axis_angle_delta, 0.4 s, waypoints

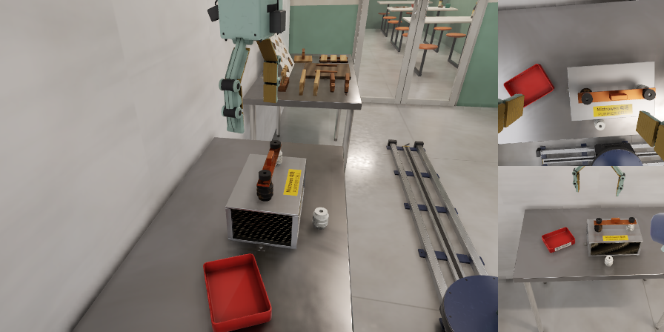R 915 272 340, 0 0 -100, -20 -98 0, 172. Camera 771 916 599, 21 -84 -51, -97 -22 -3

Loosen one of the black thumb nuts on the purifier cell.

position: -0.9 -0.8 -4.2; rotation: 0.00 0.00 -1.00 38.4; gripper: 10.5
